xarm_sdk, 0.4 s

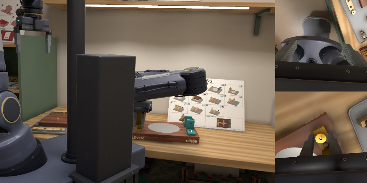R 85 -453 66, 1 0 -100, 97 23 1, 31. L 303 -54 404, 0 0 -100, 0 -100 0, 110. Base. Camera -648 466 436, 62 -76 -17, -77 -64 4
right.set_servo_cartesian([84.9, -453.1, 65.7, 179.7, 0.3, 103.1])
right.set_gripper_position(238)
left.set_servo_cartesian([303.4, -53.6, 403.7, -179.9, 0.1, 0.0])
left.set_gripper_position(850)
base.move(0.0, 0.0, 0.0)

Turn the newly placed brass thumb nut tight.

right.set_servo_cartesian([84.8, -453.1, 65.9, 179.8, 0.2, 97.5])
right.set_gripper_position(0)
left.set_servo_cartesian([303.2, -53.6, 403.7, -179.9, 0.1, 0.0])
